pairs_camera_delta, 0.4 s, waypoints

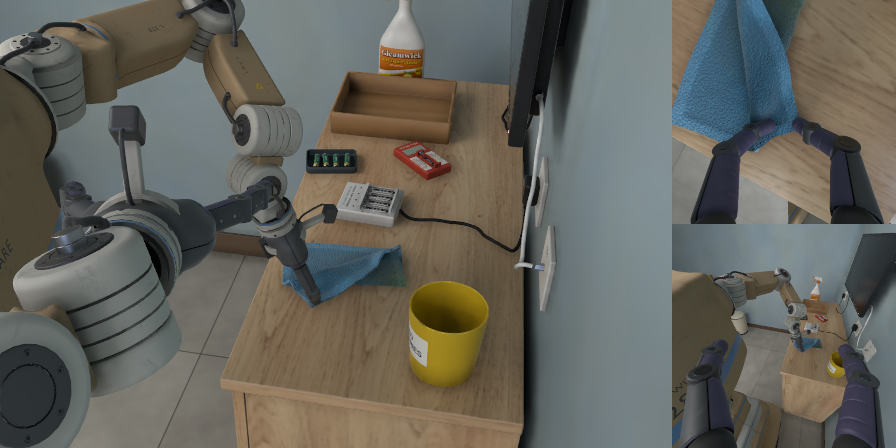R -132 -24 624, -6 -29 96, 100 -1 6, 126, tips 0 -74 146, 0 74 147. L -40 103 1241, 29 70 65, 37 55 -75, 19, tips 0 18 145, 0 -18 146. Camera 1633, 1 -81 -59

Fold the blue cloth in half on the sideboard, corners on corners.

R: position x=+1 y=+0 z=+0 | L: position x=-1 y=+3 z=+3 rotation rx=+0.0 ry=+0.3 rz=+0.5 grip=-3 thumb thumb_x=+0 thumb_y=-3 thumb_z=+1 index index_x=+0 index_y=+3 index_z=+1
